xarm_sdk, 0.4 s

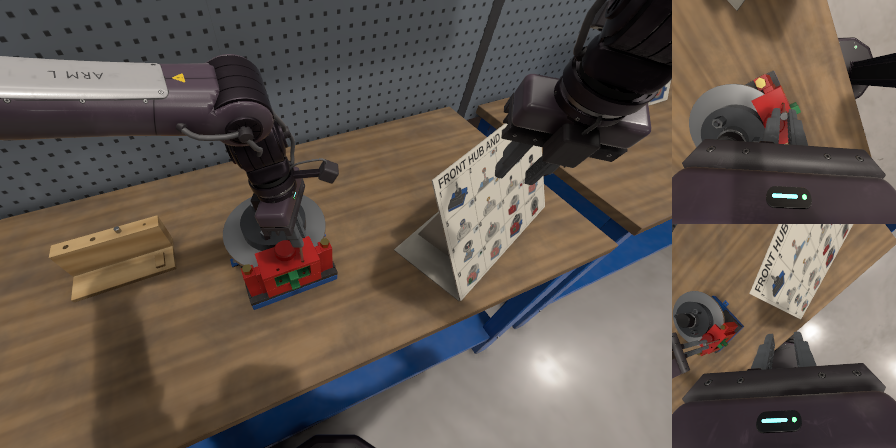R 440 -234 387, 29 0 -96, -25 -96 -8, 28. L 480 69 194, -2 -17 -98, -99 12 0, 11. Base. Head 0 50. Camera 132 -1 654, 64 0 -77, 0 -100 0
right.set_servo_cartesian([440.4, -234.2, 386.8, -175.4, -16.5, -16.1])
right.set_gripper_position(213)
left.set_servo_cartesian([480.2, 68.9, 193.5, 179.9, -10.1, -97.1])
left.set_gripper_position(82)
base.move(0.0, 0.0, 0.0)
head.move(0.0, 50.4)

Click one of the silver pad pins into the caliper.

right.set_servo_cartesian([440.5, -234.5, 386.7, -175.4, -16.5, -16.1])
left.set_servo_cartesian([481.4, 68.5, 189.8, 179.9, -10.6, -97.1])
left.set_gripper_position(1)
